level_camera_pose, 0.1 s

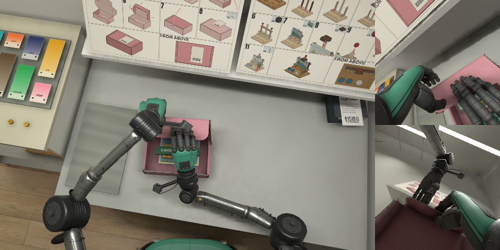R -40 999 300, -15 -2 99, -1 -100 -2, 0, tips 15 38 124, 21 50 126, 5 50 125, -13 50 123, -28 50 110. L -85 984 319, 0 99 -11, -6 -11 -99, 48, tips 15 -15 124, 21 -79 125, 4 -79 125, -12 -80 121, -28 -82 110. Base. Camera 2018, 0 95 30, 100 0 0
R490750325485498599499400498000t500500500i500500500m500500500r500500500l500500500 L479746330500599489494489401048t500500500i500500500m500500500r500500500l500500500 B500500500

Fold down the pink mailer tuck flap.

R490751325484499599500400499000t503521491i499488495m500494498r501495498l500500499 L479749331499599489492489401048m500499500
